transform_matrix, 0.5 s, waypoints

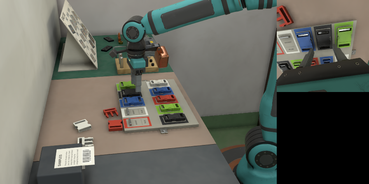R 517 -234 56, 1 0 -100, 2 -100 0, 62. Camera 756 857 614, -20 -86 -47, -97 23 -1
matrix: 1.000 0.019 0.006 0.517 0.019 -1.000 -0.004 -0.234 0.006 0.004 -1.000 0.056; gripper: 0.062

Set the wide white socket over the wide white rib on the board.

matrix: 0.672 0.741 0.000 0.618 0.741 -0.672 -0.002 -0.169 -0.001 0.001 -1.000 0.056
